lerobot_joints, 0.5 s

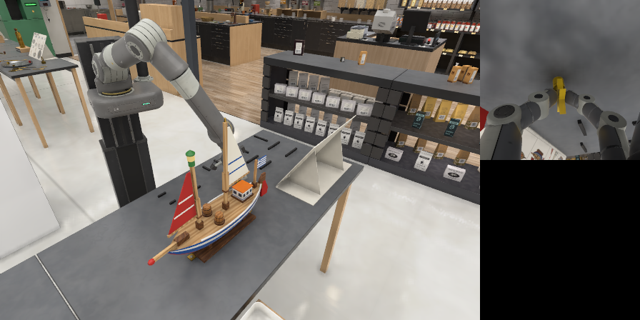R joints -8 63 29 102 -27 17 -136, 497 369 46, -4 35 -94, -99 8 7, 7, tips 0 -15 176, 30 123 158, 0 15 178, -30 125 157. Torso joints 950. Base. Camera 1353 -191 776, -71 46 -53, 54 84 1
{"j1.pos": -7.7, "j2.pos": 63.0, "j3.pos": 29.0, "j4.pos": 101.6, "j5.pos": -27.0, "j6.pos": 16.5, "j7.pos": -136.0, "grip.pos": 4, "thumb_x.pos": 0.0, "thumb_y.pos": -15.3, "thumb_z.pos": 175.9, "index_x.pos": 30.3, "index_y.pos": 123.5, "index_z.pos": 158.2, "middle_x.pos": 0.0, "middle_y.pos": 14.8, "middle_z.pos": 177.7, "ring_x.pos": -30.3, "ring_y.pos": 124.9, "ring_z.pos": 156.8, "t1.pos": 949.6, "forward.pos": 0.0, "left.pos": 0.0, "turn_left.pos": 0.0}

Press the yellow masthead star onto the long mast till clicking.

{"j1.pos": -7.6, "j2.pos": 63.0, "j3.pos": 29.0, "j4.pos": 101.6, "j5.pos": -27.0, "j6.pos": 16.6, "j7.pos": -136.0, "grip.pos": 0, "thumb_x.pos": 0.0, "thumb_y.pos": -3.3, "thumb_z.pos": 171.3, "index_x.pos": 30.3, "index_y.pos": 116.0, "index_z.pos": 164.5, "middle_x.pos": 0.0, "middle_y.pos": -3.1, "middle_z.pos": 170.3, "ring_x.pos": -30.3, "ring_y.pos": 117.3, "ring_z.pos": 163.2, "t1.pos": 949.6, "forward.pos": -0.2, "left.pos": 0.0, "turn_left.pos": 0.0}
